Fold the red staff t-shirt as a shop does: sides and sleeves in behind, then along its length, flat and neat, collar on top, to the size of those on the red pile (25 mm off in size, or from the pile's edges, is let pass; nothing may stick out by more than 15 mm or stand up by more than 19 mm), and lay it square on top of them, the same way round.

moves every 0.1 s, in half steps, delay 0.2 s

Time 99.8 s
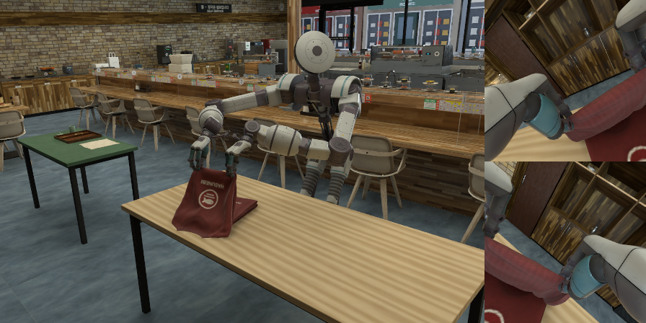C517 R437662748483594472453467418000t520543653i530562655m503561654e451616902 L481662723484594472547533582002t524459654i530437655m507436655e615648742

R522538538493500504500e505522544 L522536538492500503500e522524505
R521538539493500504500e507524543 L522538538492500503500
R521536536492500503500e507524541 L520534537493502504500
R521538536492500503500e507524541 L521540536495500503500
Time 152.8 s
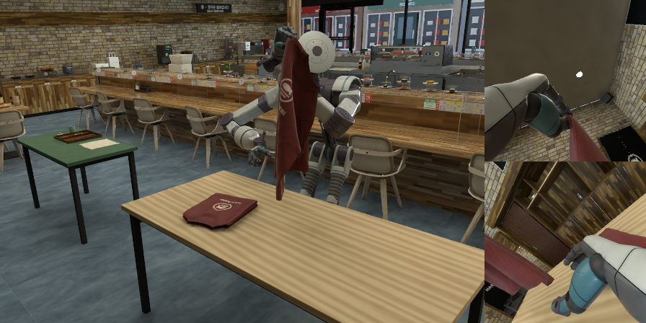C517 R525668790553517417416500446080t522508653i530608654m506608654e473649951 L555506722541500409500600500000t520453653i530436655m508445651e610606730

hold
hold
hold
hold
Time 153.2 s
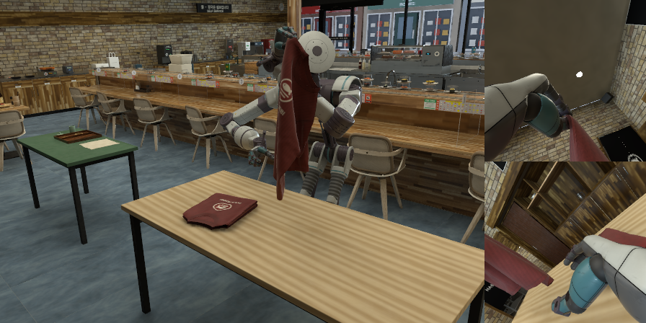C517 R525668790553517417416500446080t522508653i530608654m506608654e473649951 L555506722541500409500600500000t520453653i530436655m508445651e610606730

hold
hold
hold
hold
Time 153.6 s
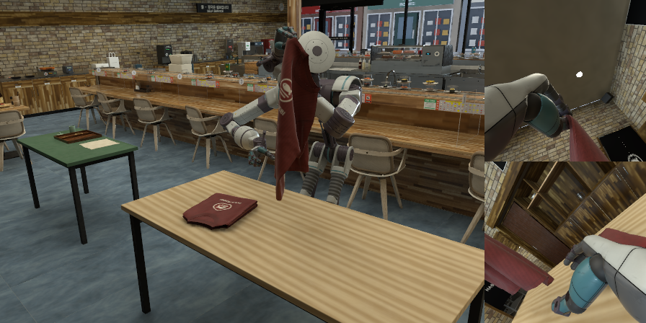C517 R525668790553517417416500446080t522508653i530608654m506608654e473649951 L555506722541500409500600500000t520453653i530436655m508445651e610606730

hold
hold
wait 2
R503498498499502503500 L500498500
R505498497497504507500 L500496500
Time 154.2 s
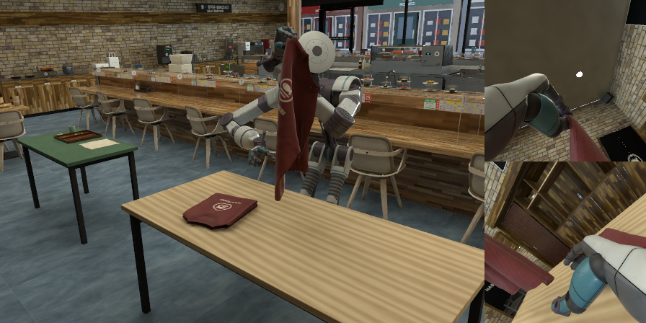C517 R525668790553517417416500446080t522508653i530608654m506608654e473649951 L555506722541500409500600500000t520453653i530436655m508445651e610606730

R509496492495506510500 L500492500
R512494490494508513500 L500488500
R513492487492510517500 L499486498
R515492486490512521500 L497484499
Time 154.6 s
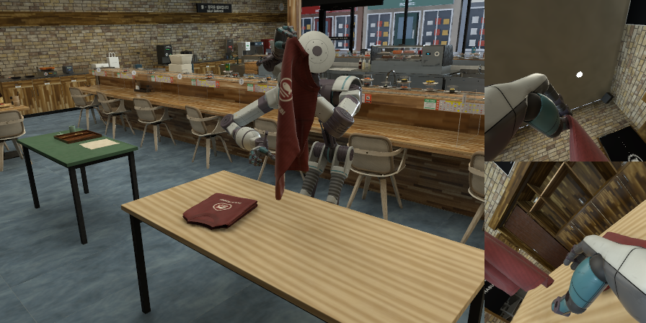C517 R527667788548518414414493450080t522508653i530608654m506608654e474654949 L555505722541500409500600500000t520453653i530436655m508445651e610605730

R519490481488514522500 L497480499e497482499
R522488479486516526500 L497478499
R524490478485516529500 L499478498
R524492478485516529500 L499478498
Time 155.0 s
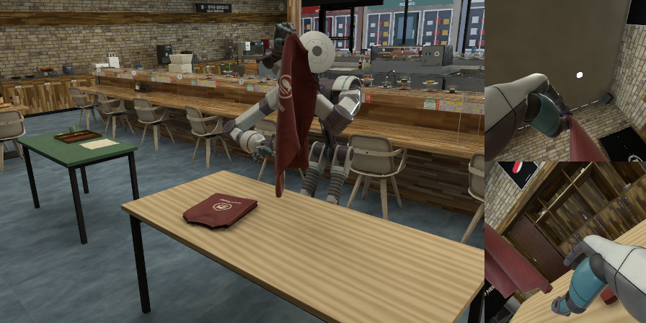C517 R530665784536518409412474460080t522508653i530608654m506608654e479664943 L554501721541500409500600500000t520453653i530436655m508445651e609602731

R522490476486518526500 L500476500
R522488476486518526500e535552458 L498478501
R524490478485516529500e533546459 L497478499
R521492477485516529500 L496478498
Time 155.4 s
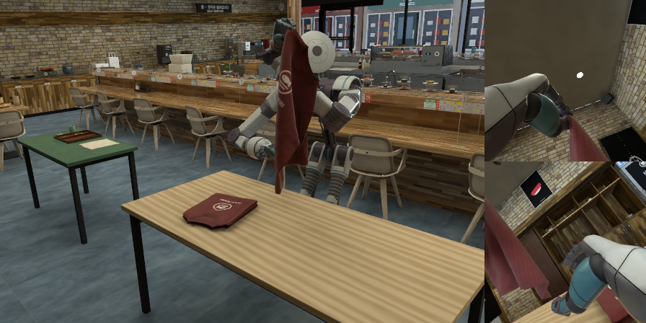C517 R534663779521514403416453475080t522508653i530608654m506608654e488677935 L554496721541500409500600500000t520453653i530436655m508445651e607599731

R521492477486516526500 L494480499
R522490476486516526500 L497478502
R522490476485516529500 L498476501
R522490476485516529500 L499478498e500480500
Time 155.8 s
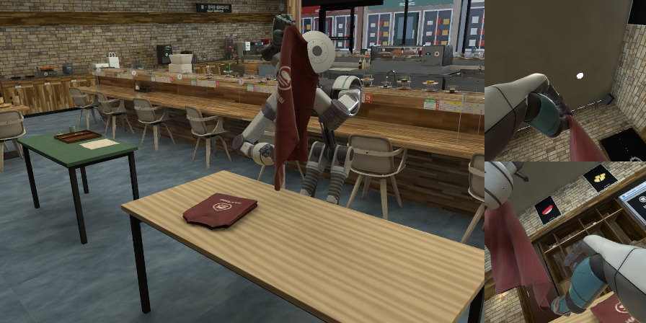C517 R538661774506507400425434491080t522508653i530608654m506608654e495686927 L553492721541500409500600500000t520453653i530436655m508445651e605596732

R521490477485516529500 L499478498
R522492476487516528500 L499478498
R522494476487516528500e519520452 L497478499
R520492475486514526500 L497478499
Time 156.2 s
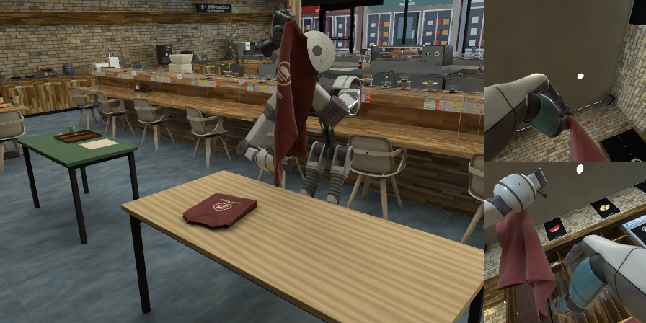C517 R543658768492495400443418509080t522508653i530608654m506608654e502692918 L553486721541500409500600500000t520453653i530436655m508445651e604592732

R520492475485516529500 L497478499
R520492475485516529500 L497476499
R521492474487516528500 L497478499
R520490475487516528500 L498478501
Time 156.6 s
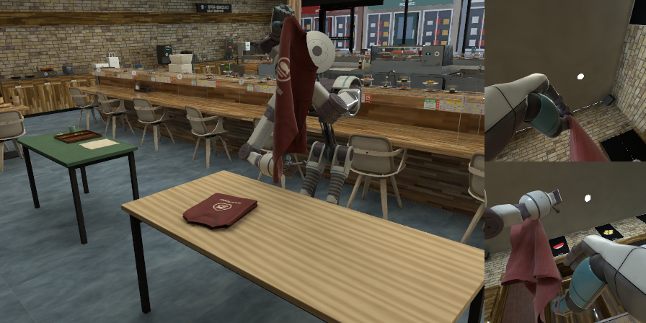C517 R546656764484483403461411522080t522508653i530608654m506608654e506695907 L552482720541500409500600500000t520453653i530436655m508445651e603589733

R520492475487516528500e506502451 L497478499
R519492474487514528500 L497478499
R519492474487514528500 L497478499e501476502
R520494475487516528500 L497478499e501478502
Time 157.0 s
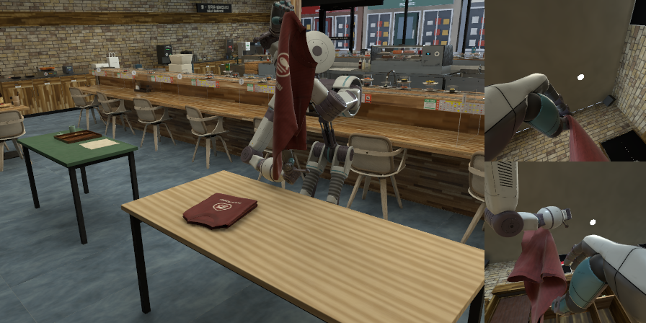C517 R550653758477468408486408536080t522508653i530608654m506608654e508696897 L551477720541500409500600500000t520453653i530436655m508445651e601586734

R516494477488514525500 L500478500
R515494479490512521500 L497484499
R510494482490510518500 L497486499
R508496487493508514500 L497488499
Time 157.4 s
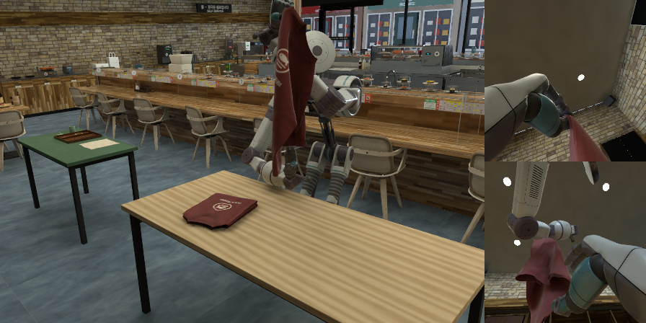C517 R554651754474457414504410544080t522508653i530608654m506608654e509696888 L551473720541500409500600500000t520453653i530436655m508445651e601582734

R506496491495506510500 L498490501
R505496492498504508500 L499492503
R502498496499502506500
hold
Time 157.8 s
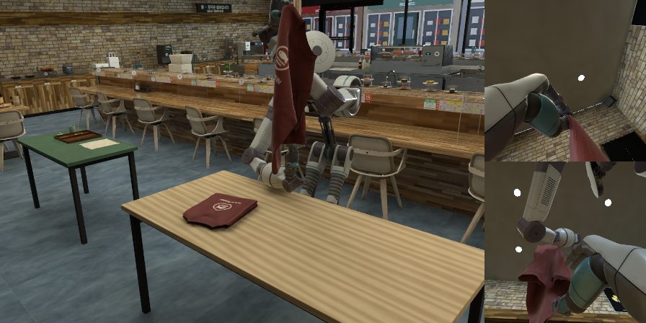C517 R555650752474451417514413547080t522508653i530608654m506608654e510695884 L551471720541500409500600500000t520453653i530436655m508445651e600580735

hold
hold
hold
hold
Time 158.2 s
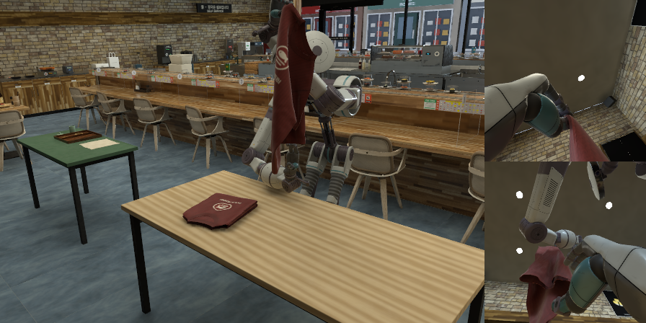C517 R555650752474450417515413548080t522508653i530608654m506608654e509695884 L551471720541500409500600500000t520453653i530436655m508445651e600580735

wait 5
R506498491500502500500t500499500i500501500m500501500
R513494480497502499500t500496500i500504500m500504500
R523490469496504501500t500495500i500505500m500505500e519502459
R526488459495506503500
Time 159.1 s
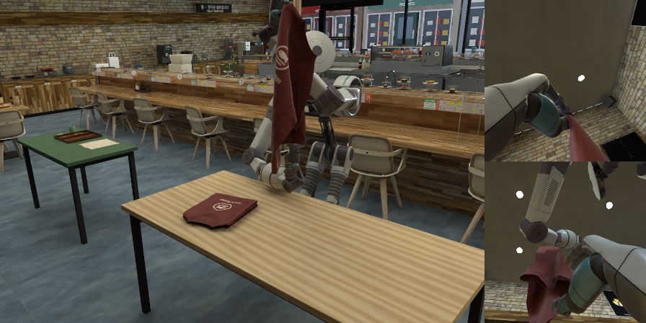C517 R556650750473450418515414548083t522506653i530610655m506610654e511695881 L550471720541500409500600500000t520453653i530436655m508445651e600580735

R528482451492506503500
R529476445492508503500
R528472444492508503500
R524470446492508503500e528486434
